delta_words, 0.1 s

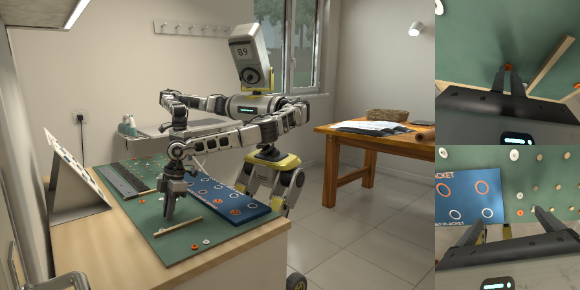R -178 343 1177, 0 100 0, -70 0 71, 110. L -174 416 764, -20 97 -14, 57 0 -82, 14. Base. Camera 1245, -1 25 97, 100 4 0

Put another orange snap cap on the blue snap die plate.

R right 0 L away 1 tipaway 0 B500500500
